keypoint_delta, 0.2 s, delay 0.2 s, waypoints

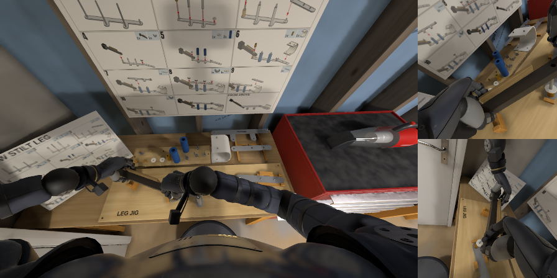R -133 542 136, -10 98 -14, -89 -3 46, 3, tips 15 38 125, 21 56 125, 4 56 125, -13 57 122, -28 58 109. L -334 561 228, 9 100 2, -33 5 -94, 28, tips 15 -25 124, 21 -68 126, 4 -68 126, -12 -62 122, -28 -63 110. Base. Camera 721, 0 81 59, 100 0 0

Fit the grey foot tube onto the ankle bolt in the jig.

R501509498495501503503501499t500500500i500500500m500500500r500500500l500500500 L501508498505500514496501488t503467488i499520494m501512496r500500500l500500500 B500500500
